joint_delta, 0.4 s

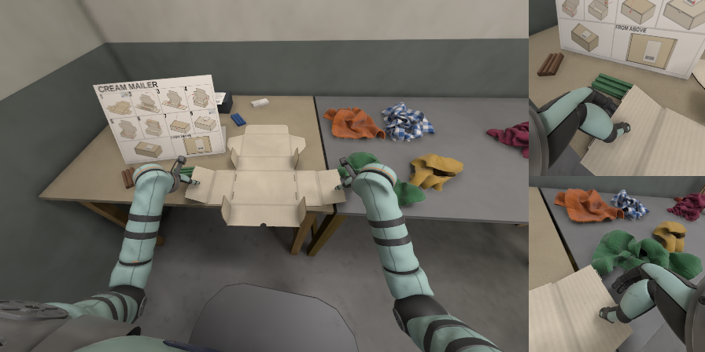R joints 28 14 -11 108 38 -115 122, 536 -183 37, 23 43 -88, 60 -77 -22, 38, tips 13 14 105, 17 64 106, 3 64 105. L joints 10 20 12 117 48 -107 115, 475 345 28, 38 -48 -79, -40 -85 33, 2, tips 15 -28 103, 18 -47 104, 5 -37 101. Torso joints 218. Base. Head 10 44. Camera 152 13 553, 59 13 -80, 17 -98 -3

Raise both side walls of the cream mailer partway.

R523482518453582458523487t500506500i500493500m500495500 L497502495499490507494498t491478490i500509497m499505496 B500500500
